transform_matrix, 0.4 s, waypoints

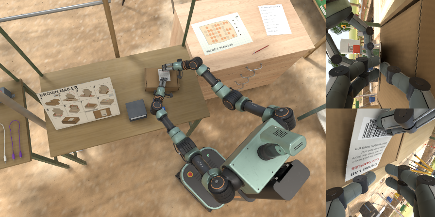R 787 -138 118, 64 43 -64, 28 65 71, 14, tips 0 -16 145, 12 15 146, -12 15 146. L 733 -78 102, 50 -82 -28, -22 20 -96, 0, tips 0 6 146, 12 -8 146, -12 -7 147. Base. Camera 294 483 1601, 19 -26 -95, -70 -71 6
right matrix: -0.718 0.280 0.638 0.787 0.632 0.646 0.428 -0.138 -0.292 0.710 -0.641 0.118; gripper: 0.014; thumb: 0.000 -0.016 0.145; index: 0.012 0.015 0.146; middle: -0.012 0.015 0.146
left matrix: -0.835 -0.221 0.504 0.733 -0.544 0.196 -0.816 -0.078 0.081 -0.955 -0.284 0.102; gripper: 0.000; thumb: 0.000 0.006 0.146; index: 0.012 -0.008 0.146; middle: -0.012 -0.007 0.147
base: 0.000 0.000 0.000

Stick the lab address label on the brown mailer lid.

right matrix: -0.718 0.280 0.637 0.787 0.632 0.647 0.427 -0.138 -0.293 0.709 -0.641 0.095; thumb: 0.000 -0.017 0.145; middle: -0.012 0.014 0.147
left thumb: 0.000 0.002 0.144; index: 0.012 -0.005 0.145; middle: -0.012 -0.004 0.146
